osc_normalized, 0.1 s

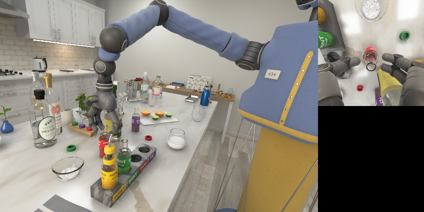R 866 -251 109, 1 -2 -100, 46 -89 2, 52, tips 0 -38 162, 15 37 164, -15 37 164. Base. Camera 967 364 423, -46 -84 -29, -88 46 9

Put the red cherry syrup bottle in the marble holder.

[-0.001, 0.000, -0.062, 0.000, 0.000, 0.000, 0.31, 0.000, 0.000, 0.000, 0.000, 0.000, 0.000, 0.000, 0.000, 0.000, 0.000, 0.000, 0.000]
